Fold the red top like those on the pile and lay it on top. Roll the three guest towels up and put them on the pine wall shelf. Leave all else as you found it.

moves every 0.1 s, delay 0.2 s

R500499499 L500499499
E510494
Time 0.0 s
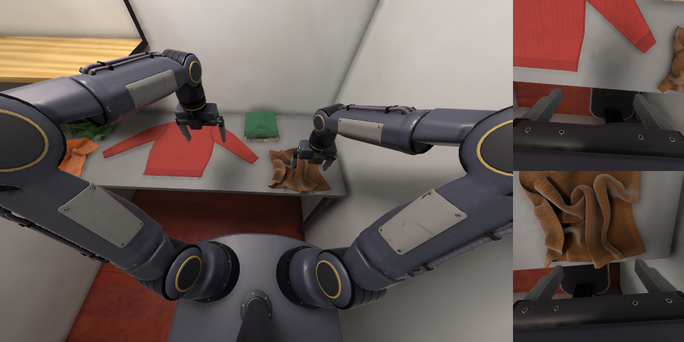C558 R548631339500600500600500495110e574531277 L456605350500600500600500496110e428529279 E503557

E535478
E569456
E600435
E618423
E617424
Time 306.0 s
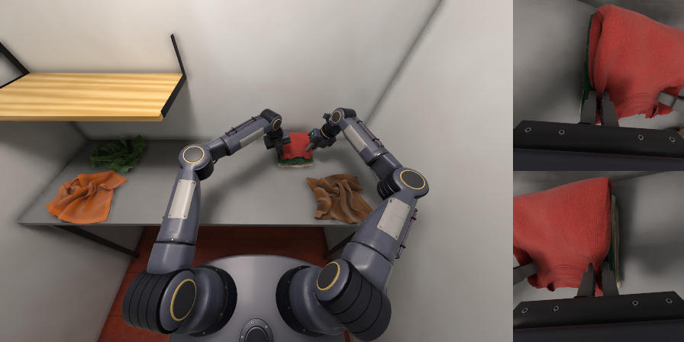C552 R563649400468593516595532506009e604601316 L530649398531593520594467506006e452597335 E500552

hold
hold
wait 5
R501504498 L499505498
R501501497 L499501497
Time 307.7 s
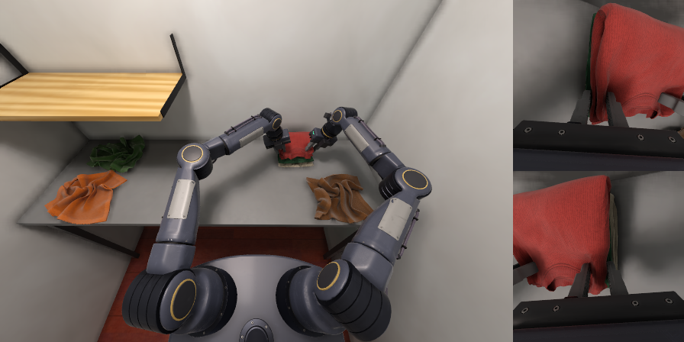C552 R564648399469594516595531506034e604600314 L529648397530594519595469506034e451596334 E500552

R503499500 L495499499
R505499500e499505502 L493499498
R508499500 L490499498
R509499499 L489498498
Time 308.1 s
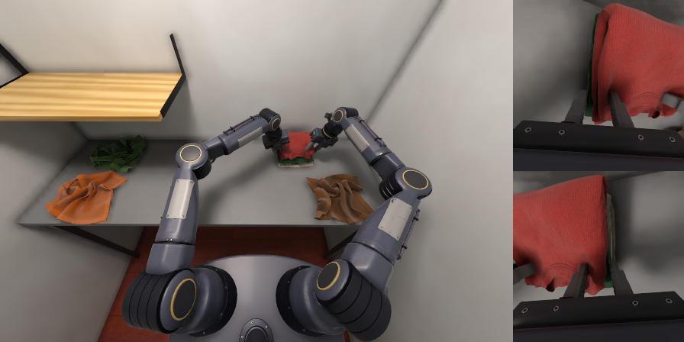C552 R566648399468594516595531506034e604600314 L527648396529594519595469506034e450595334 E500552

R511498499 L487498499
R511497499 L487497498e490503501
R511492499 L487493497
R510486498 L488487495
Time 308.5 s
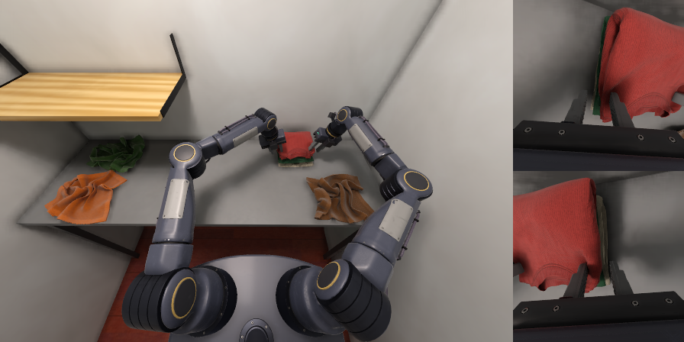C552 R571647399468594515595531506034e605600314 L522647396530594520595469506034e445595334 E500552

R510478495 L489478494
R510473493 L489473492
R509471490e503488495 L489471488
R509470486e506489491 L489471484
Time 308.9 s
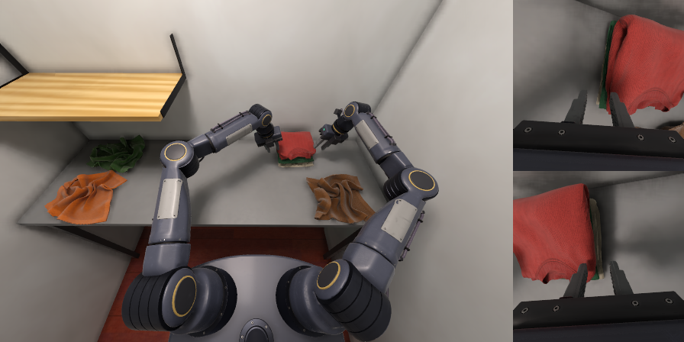C552 R575639398469594516595531506034e606596312 L518639394530594520595469506034e440591333 E500552

R508469481 L489469480
R508467476 L490467475
R507465471 L490465470e483481490
R507466470 L491466469e484482490
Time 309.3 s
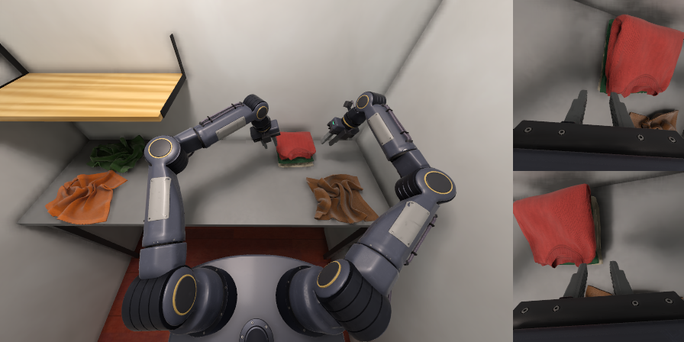C552 R579626390469594516595531506034e610590306 L514626385529593520595469506034e433583330 E500552

R504477479 L494477478e491489494
R501491491
hold
hold
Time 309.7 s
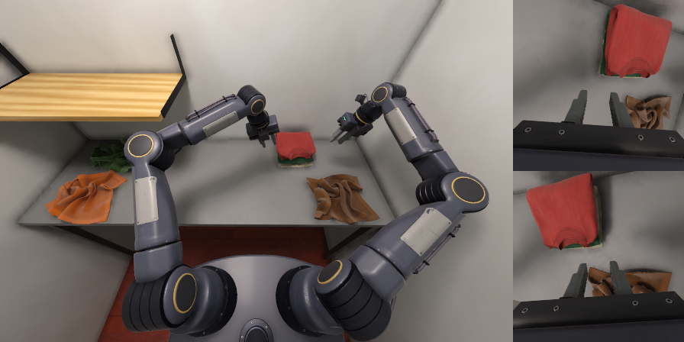C552 R581618383469594516595531506034e614585300 L512618379529594520595469506034e429577327 E500552

hold
hold
R498498498 L499499498
L498499499
hold
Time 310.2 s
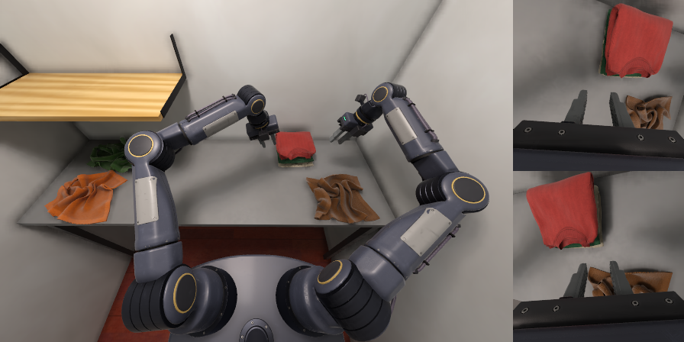C552 R580618383468594516595531506034e614585300 L512619378529594519595469506034e429578327 E500552

hold
L499499499
hold
R497500497500496499500 L499499494500499500500
R494501494500490498500 L500500485499496501500
R491502491499485497500 L501500479499494502500
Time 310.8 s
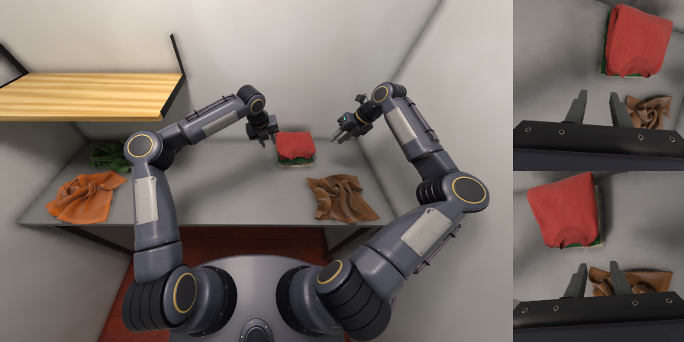C552 R580618383469594515595531507034e614585300 L512618378529594519595469506034e428577327 E500552

R491503491499483496500 L502500476499494502500
R491504491500483496503e496505508 L503501477499494501500
R491505491500483496500 L504502476499494501500
R491506490500483496500 L506502476499494501503e503495498
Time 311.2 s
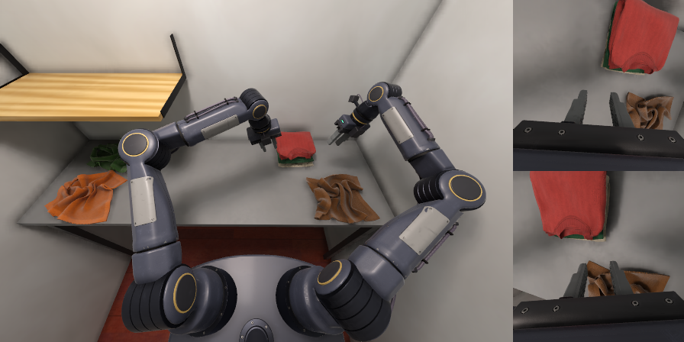C552 R577620380471595507592526529034e612585302 L513619369525595520595471515034e427573325 E500552

R492506491499483496500 L507503476499494501500e505496499
R492506491499483496500 L507503476499494501500e506495499
R492506491500483496500 L508503476499493502500e508493499
R492506490500482496500e496497504 L509503475498493502500
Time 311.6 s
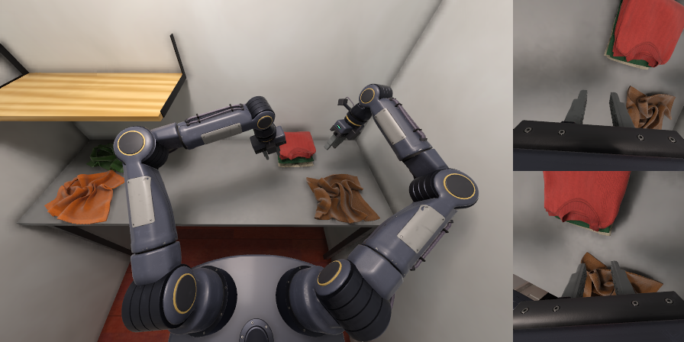C552 R574622377474597501585522548037e611586304 L515620361522595521594473523035e428570324 E500552

R492507491500482496500e495494503 L510504474498494501500
R492507492501483496500e496491500 L511505475498494500500
R492507492502483497500e499493497 L513506475497493499500
R493508491503482498500 L516507474497492498500
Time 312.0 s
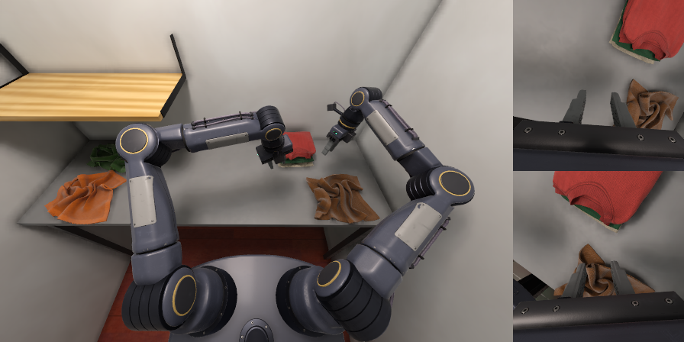C552 R571625373480598495572518568037e610584304 L520622351519596521592475532037e432568323 E500552

R493509492504482499500 L519509473496491497500
R492510492504482499500 L522511473496491496500
R491510492504482499500 L524513474496491496500
R491511492504482499500 L527514473496492496500e525505505
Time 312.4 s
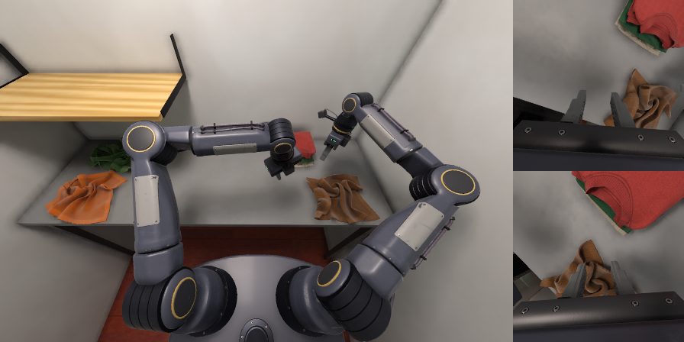C552 R569629370484599495553513584037e611584303 L527625341519596519586475544037e439567324 E500552

R493511492504482499500 L529515474496492497500e528507505
R493512493504482499500 L532517473496491497500e532507504
R492513492504482499500 L534518473497491497500e534507503
R492513492504482498500e504511500 L535519472497491496500
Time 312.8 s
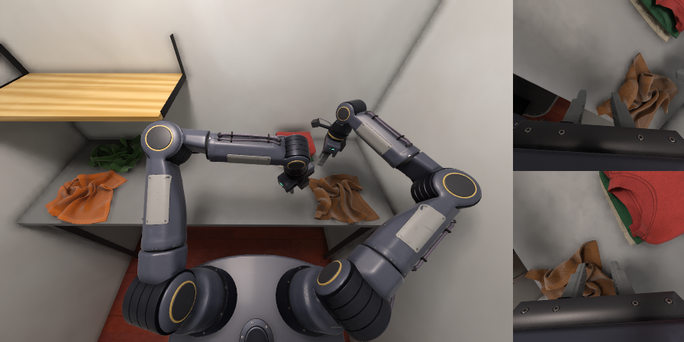C552 R565635367487599497526506596037e612586302 L540632329521596516578474557037e450568325 E500552

R492513492504482498500 L536519472496492496500
R493511494503485499500 L529515477497494497500
L515507488
R498500498501498500500 L503501497500499499500
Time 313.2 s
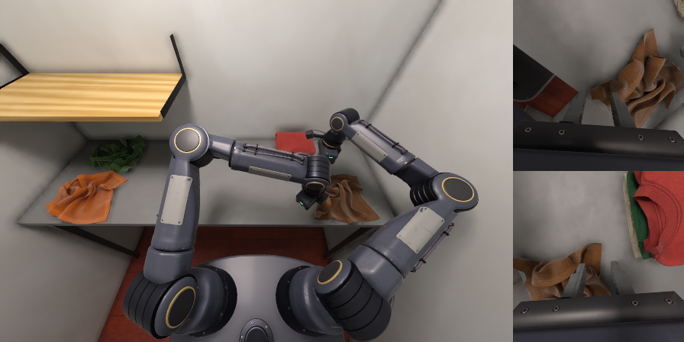C552 R563640365489599499504501600037e614590302 L553640320524596513570473566037e464572325 E500552

R499499499
hold
hold
hold
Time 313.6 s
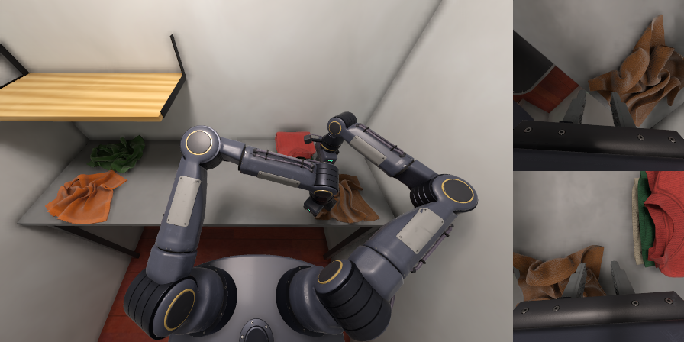C552 R562641364489599500500500600037e614590301 L555641318524596514569473567037e465572325 E500552

R500499500
hold
hold
hold
